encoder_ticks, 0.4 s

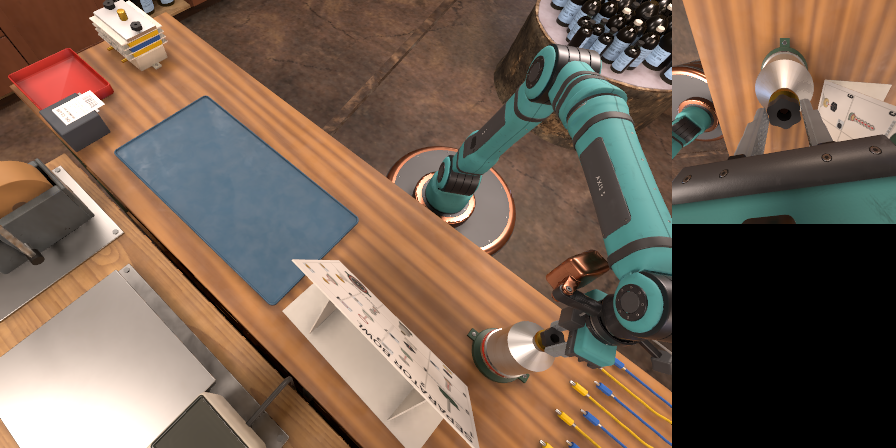R joints -49 9 76 0 94 110, 508 522 228, -1 0 -100, 87 49 0, 41. Base. Camera 961 377 874, -31 -35 -88, -84 53 8
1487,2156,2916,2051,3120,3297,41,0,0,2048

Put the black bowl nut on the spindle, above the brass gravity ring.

1488,2155,2922,2051,3113,3678,51,0,0,2048
